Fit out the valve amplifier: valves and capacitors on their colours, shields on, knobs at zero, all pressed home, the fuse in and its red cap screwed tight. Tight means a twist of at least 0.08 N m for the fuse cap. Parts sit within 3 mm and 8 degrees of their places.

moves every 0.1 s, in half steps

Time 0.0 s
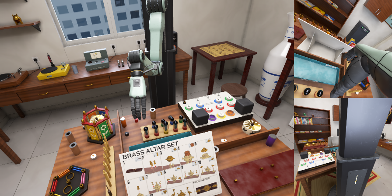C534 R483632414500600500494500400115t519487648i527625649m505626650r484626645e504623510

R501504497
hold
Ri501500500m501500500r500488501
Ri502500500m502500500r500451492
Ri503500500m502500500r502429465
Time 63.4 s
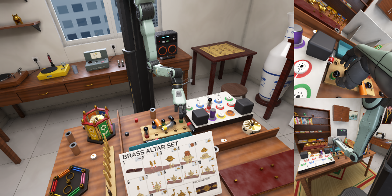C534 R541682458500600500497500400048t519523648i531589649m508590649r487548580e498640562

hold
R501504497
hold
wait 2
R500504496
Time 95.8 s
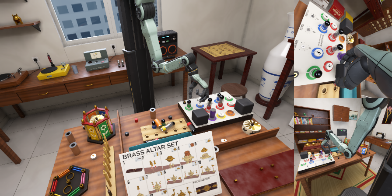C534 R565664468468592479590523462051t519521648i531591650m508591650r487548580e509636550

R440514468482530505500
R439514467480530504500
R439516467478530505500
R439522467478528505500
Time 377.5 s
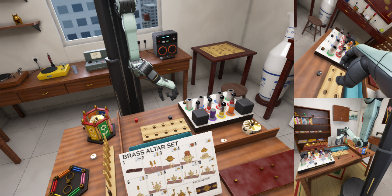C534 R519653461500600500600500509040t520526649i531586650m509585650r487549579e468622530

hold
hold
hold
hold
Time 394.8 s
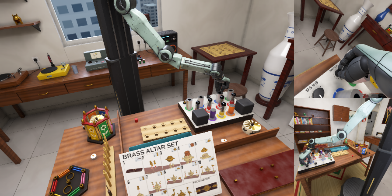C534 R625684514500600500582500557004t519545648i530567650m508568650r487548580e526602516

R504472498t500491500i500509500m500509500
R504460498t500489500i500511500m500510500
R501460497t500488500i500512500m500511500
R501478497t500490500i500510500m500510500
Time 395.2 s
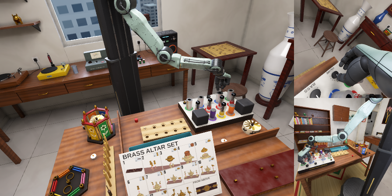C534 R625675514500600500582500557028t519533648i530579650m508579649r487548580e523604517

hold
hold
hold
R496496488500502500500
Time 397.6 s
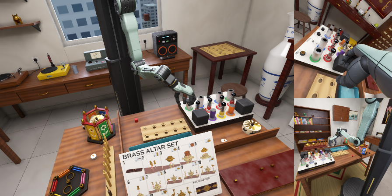C534 R541658450501600500600499497040t519527648i530586650m508586650r487548580e474621520

R401498462501516502500
R400498465501516502500
R399498468499516503500
R399498472499516503500
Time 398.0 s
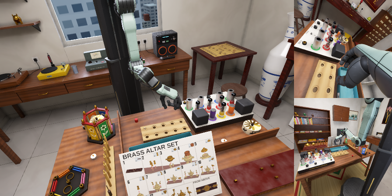C534 R518657443501600500599499484040t519527648i530586650m508586650r487548580e470621522

R398498475501518502500
R397498476501518502500
R397498477499516503500
R397498480499516503500
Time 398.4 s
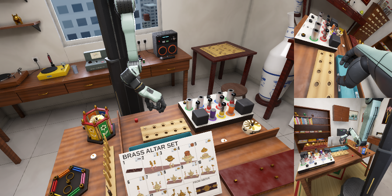C534 R495655438501600500596499471040t519527648i530586650m508586650r487548580e467622523

R394496484502518504500
R394496488502518504500
R393498491499516503500
R394498493499518503500
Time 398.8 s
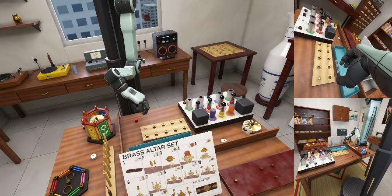C534 R471654436501600499591499459040t519527648i530586650m508586650r487548580e464621522

R393496495501518502500
R394496500501518502500
R394496502502518504500
R394498504502518504500
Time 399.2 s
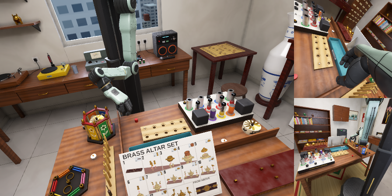C534 R448652436501600500584499446040t519527648i530586650m508586650r487548580e459621519

R394498509501518502500
R395496511501518502500
R395496515501518502500
R396494517501520502500
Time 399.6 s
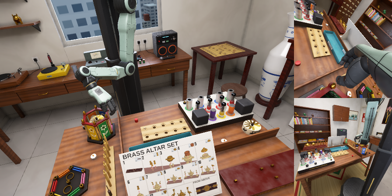C534 R424651439501600500576499435040t519527648i530586650m508586650r487548580e452619516

R396496521501520502500
R395496524502520504500
R399496527502520504500
R401494530501520502500
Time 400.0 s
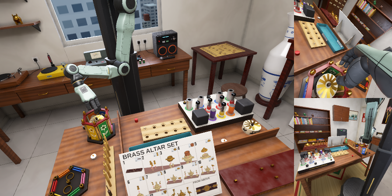C534 R401649445501600500565500424040t519527648i530586650m508586650r487548580e442617515

R401494535501522502500
R401494539501522502500
R403496543501522502500
R410506543501522502500
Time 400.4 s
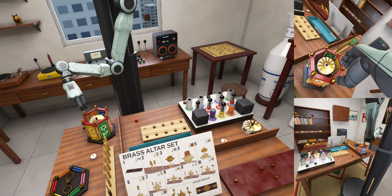C534 R379648454501600500551499414040t519527648i530586650m508586650r487548580e432614515

R420520542501520502500
R439548535501516502500
R459574524499512503500
R476594515501508502500
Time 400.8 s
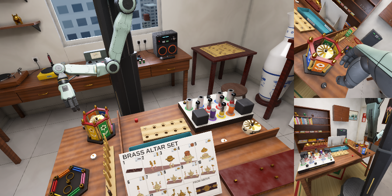C534 R364657462501600499539499408040t519527648i530586650m508586650r487548580e427613518

R488606507502504504500
R493610504500504504500
R494608506499504503500
R494604506
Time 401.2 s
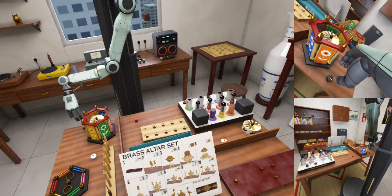C534 R361681464501600500536500407040t519527648i530586650m508586650r487548580e426612519

R495598503501502502500
R496574502
R500546500
R501522497
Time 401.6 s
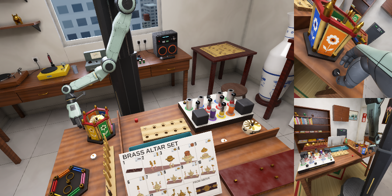C534 R360697465501600500535500407040t519527648i530586650m508586650r487548580e421610518

hold
hold
hold
R502502499
R500500500
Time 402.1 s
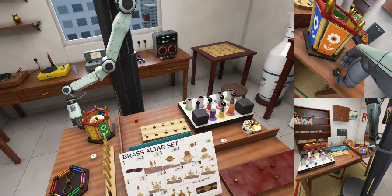C534 R360697465500600500536500407040t519527648i530586650m508586650r487548580e421610517

hold
hold
hold
R508510498500498500500t500503500i500497500m500497500
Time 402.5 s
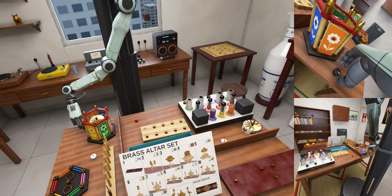C534 R360697465500600500536500407040t519527648i530586650m508586650r487548580e421610518

R512518496500494500500t501504500i500498500m500499500
R510526497t501514497i500493498m500494498r500500497
R504528498t500501500i500499500m500499500r500500501
R502524499t500505499i500496499m500497499r500500499
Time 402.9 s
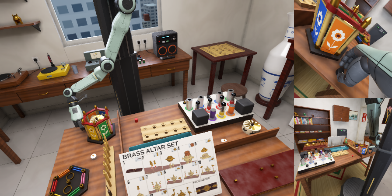C534 R361703465500600500538500408028t520535647i530581649m508582649r487548579e419608516

R502518499t500493502i500502501m500501502r500500502
R502510499t500496501m500501501
hold
hold
R502502499
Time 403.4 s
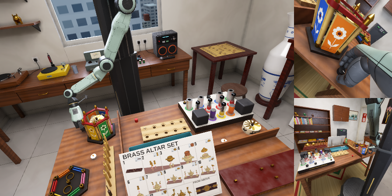C534 R361704465500600500538500408034t519530649i530582650m508583650r487548580e417607516

Rt500502500i500499500m500498500
Rt500505500i500496500m500495500
Rm500495500
Rt500504500i500495500m500495500
Rt500504500i500495500m500495500
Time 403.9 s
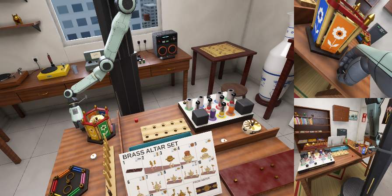C534 R361704465500600500538500408025t520535649i530578650m508578650r487548580e417607516

Ri500495500m500495500
Rt500500499i501500500m500499500
Rt500507498i500498499m500497498r500500498
Rt501514496i499495498m499495497r500500496
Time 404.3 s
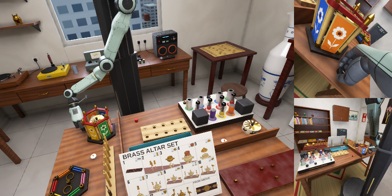C534 R361704465500600500538500408023t520535648i531576650m508576650r487548580e417607516

Rt501516496i499493498m499494497
R501498497t501511497i499495498m499495498r500500496
R502484499t501511497i499494498r500500497
R502466499m500494498r500500497
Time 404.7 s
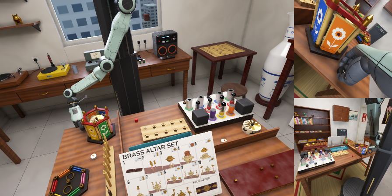C534 R361703465500600500538500407020t520537648i531576649m508575649r487548575e418608516

R504444498r500500497
R504428498500498500500t501513497i499493499r500501497
R507416496t501515496i499492498m500493497r500501497
R508404494500498500500t501516495m500492497r500501497
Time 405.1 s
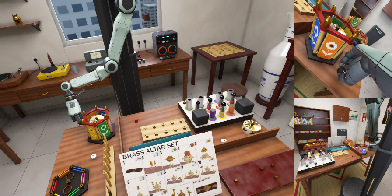C534 R362687464499600500539500408020t520537648i531576650m508575649r487549571e425612519

R510396490t501517495i499491497r500501497
R512394489501496497500
R510396490r500502498
R510396490
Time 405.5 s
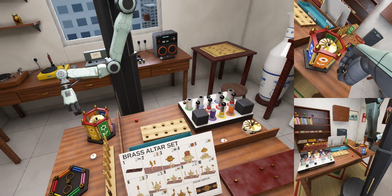C534 R364663463499600500540500409019t520537648i531575650m508575649r487550568e428613519

R515398485502496499500
R523406479502492499500
R541430467499488498500
R564462455499484498500
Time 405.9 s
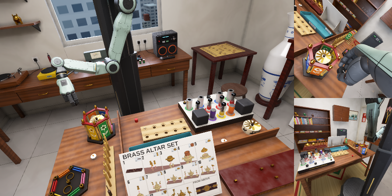C534 R370643458499600500545500411019t520537648i531575650m508575649r487552567e427612516

R582488445501480497500
R593506444501478497500
R596514447500478500500
R598516450500478500500
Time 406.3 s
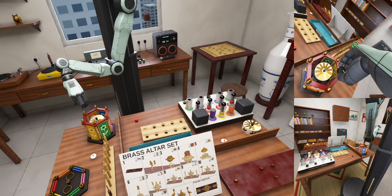C534 R389642447499600500559501419019t520537648i531575650m508575649r487552567e435615512

R598516455499478498500
R601516460499478498500
R603514464499478498500
R605516467499478498500
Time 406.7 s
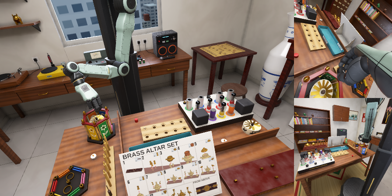C534 R412645438499600500572501431019t520537648i531575650m508575649r487552567e444617511

R606514473499480498500
R606514478499480498500
R606514482499478498500
R608516486499478498500
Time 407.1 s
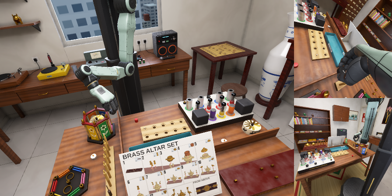C534 R435647434499600500583501444019t520537648i531575650m508575649r487552567e453619513

R607516489499480498500
R607516493499480498500
R609514497499480498500
R610514503501478497500
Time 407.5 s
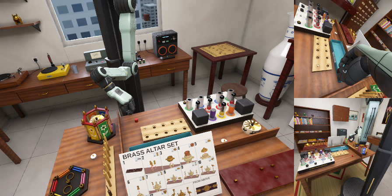C534 R459650432499600500590501457019t520537648i531575650m508575649r487552567e460620515

R608516506501478497500
R607516509499480498500
R607516514499480498500
R605514519499480498500
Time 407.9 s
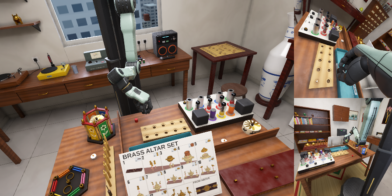C534 R483653435499600500596501473019t520537648i531575650m508575649r487552567e465621518

R605516523501480497500
R605516528501478497500
R604514529501478497500
R602516534501480497500
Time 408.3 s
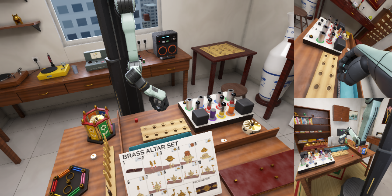C534 R506656442498600500599502489019t520537648i531575650m508575649r487552567e469621520

R600516540498480496500i498490497
R599516542498478496500
R597516546501478497500
R594516550501480497500
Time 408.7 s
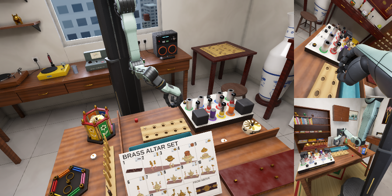C534 R528658452499600500600501506019t520537648i531575650m508575649r487552567e472621522

R592516553501480497500
R590516559501478497500
R589514561501478497500
R586516563501478497500
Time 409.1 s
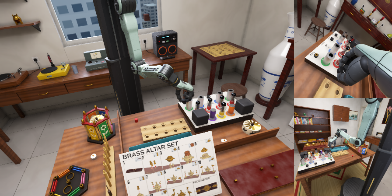C534 R548661465499600500597501522019t520537648i531575650m508575649r487552567e475621522

R583516567502478499500
R580516571501478497500
R576516575501476497500
R571516578501476497500
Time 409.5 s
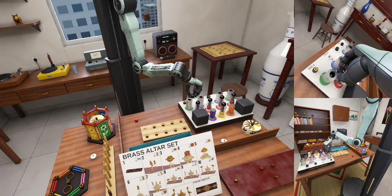C534 R566664482499600499592501539019t520537648i531575650m508575649r487552567e480621522

R566524578502478499500
R560536575502480499500
R550554564503482496500
R538574550503486496500
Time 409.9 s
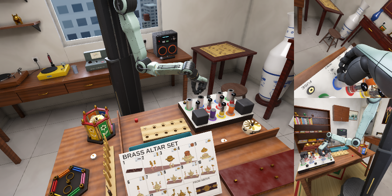C534 R578671499499600500584501554019t520537648i531575650m508575649r487552567e485620523

R524574533502492499500
R513558516501496497500
R506536506501498497500
R503518501
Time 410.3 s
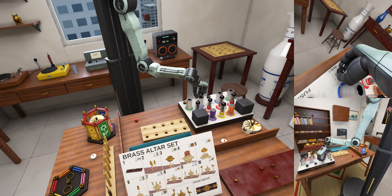C534 R582684504500600500582500557019t520537648i531575650m508575649r487552567e487620523

hold
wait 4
R501504497
hold
hold
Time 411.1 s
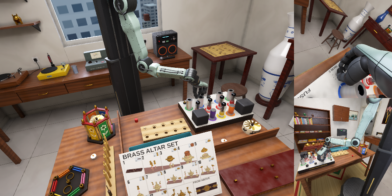C534 R582684504500600500582500557019t520537648i531575650m508575649r487552567e487620523

R500506496
R496510493
R497514495
R501516497
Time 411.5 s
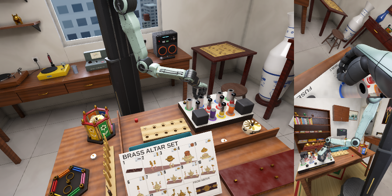C534 R581686504500600501582500557019t520537648i531575650m508575649r487552567e486620523

R502516499
R502516499
hold
R501506497
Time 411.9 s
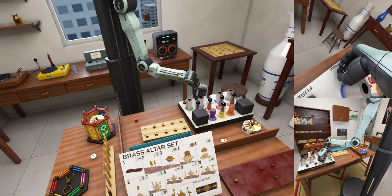C534 R581688504500600500582500557019t520537648i531575650m508575649r487552567e487620523

hold
hold
R502510499
R501516497
